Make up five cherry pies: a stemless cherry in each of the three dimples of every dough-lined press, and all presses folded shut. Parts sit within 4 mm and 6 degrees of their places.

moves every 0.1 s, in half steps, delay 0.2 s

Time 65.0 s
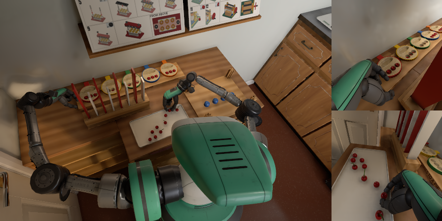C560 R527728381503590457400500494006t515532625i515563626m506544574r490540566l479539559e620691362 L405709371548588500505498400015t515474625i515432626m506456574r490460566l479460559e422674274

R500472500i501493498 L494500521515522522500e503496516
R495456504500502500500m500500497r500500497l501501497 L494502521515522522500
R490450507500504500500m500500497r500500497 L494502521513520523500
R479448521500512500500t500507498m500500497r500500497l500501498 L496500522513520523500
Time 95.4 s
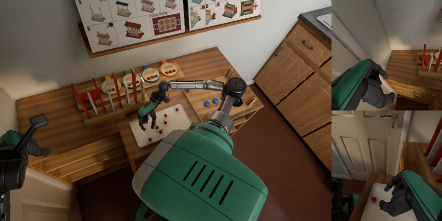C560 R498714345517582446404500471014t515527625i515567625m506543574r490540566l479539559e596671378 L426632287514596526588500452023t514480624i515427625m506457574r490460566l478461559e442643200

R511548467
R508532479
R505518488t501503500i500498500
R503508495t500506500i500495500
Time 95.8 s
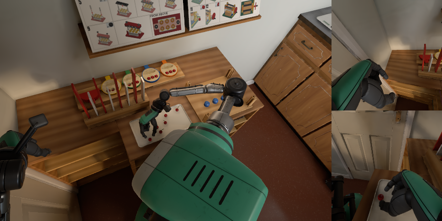C560 R501725338517582446404500471014t515527625i515567625m506543574r490540566l479539559e597671377 L426632287514596526588500452023t514480624i515427625m506457574r490460566l478461559e442643200

hold
R501500497t500505500i500495500
Rt500501500i500498500
R500500500t501505498i501494498m500500499r500500498l500500499
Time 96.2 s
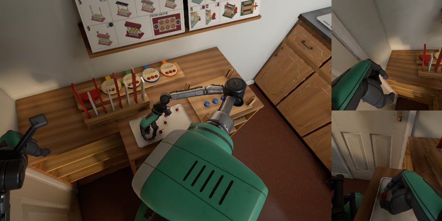C560 R501728337517582446404500471007t515532625i515564625m506543574r490540566l479539559e597671377 L426632287514596526588500452023t514480624i515427625m506457574r490460566l478461559e442643200

Rt501507498i501493498m500500497r500500497l500500497
R500498500t501508498i501493498r500500497
R500486500m500500497r500500497l501501497
R501470502m500500497r500500497
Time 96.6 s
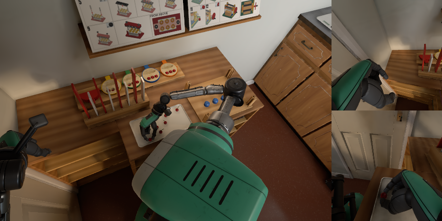C560 R501728337517582446404500471005t515533624i516561625m506544573r490540564l479539558e597671377 L426632287514596526588500452023t514480624i515427625m506457574r490460566l478461559e442643200

R502456508t500507498m500500497r500500497l501501498
R505448517500502500500m500500497r500500497l500500498
R514452538500506500500e528500483
R521460561499510498500m500500497r500501498l500501498e531496478
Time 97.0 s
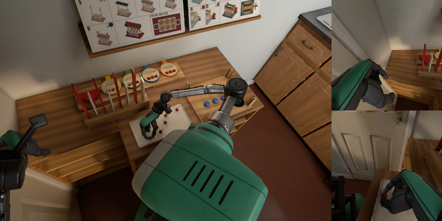C560 R501722337517582446404500471004t515534624i516561625m506544569r490540561l479540555e598670377 L426632287514596526588500452023t514480624i515427625m506457574r490460566l478461559e442643200

R527470586497514499500e534494475
R532478601497516499500e530492476
R531478608498518501500m500501499r500501499e527496479
R530478608500520500500
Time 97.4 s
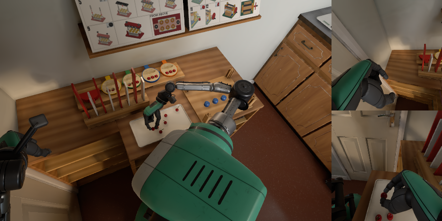C560 R505714348513582445403500477004t515534624i516561625m506544566r490541558l479541552e604669372 L426632287514596526588500452023t514480624i515427625m506457574r490460566l478461559e442644200

R522480610499522498500
R512484612499522498500
R497488612500524500500
R483492608502526499500
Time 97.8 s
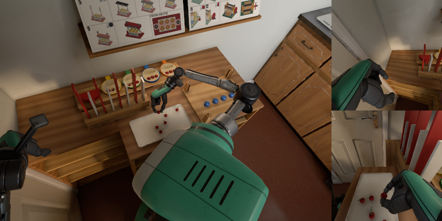C560 R511709371505582442400500492004t515534624i516561625m506545565r490542557l479541552e609668369 L426632287514596526588500452023t514480624i515427625m506457574r490460566l478461559e442643200

R464494601502528499500
R447498592502528499500
R426502580502528499500
R411504565502528499500
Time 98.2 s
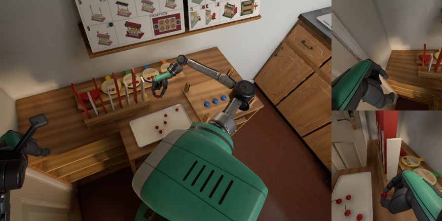C560 R508707393494581442400500510004t515534624i516561625m506545565r490542557l479541552e604669373 L426632287514596526588500452023t514480624i515427625m506457574r490460566l478461559e442643200

R400506548502528499500
R393506533502526499500
R390510517502524499500
R387512508503524501500
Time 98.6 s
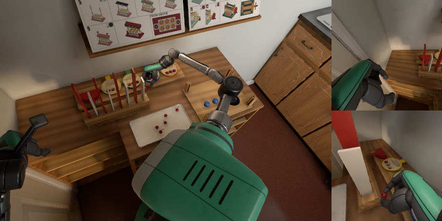C560 R492708408484581444404501529004t515534624i516561625m506545565r490542557l479541552e591672381 L426632287514596526588500452023t514480624i515427625m506457574r490460566l478461559e442643200

R384516498503524501500
R384516490503522501500e429510514
R388516485503522501500e426502512
R398514482503520501500
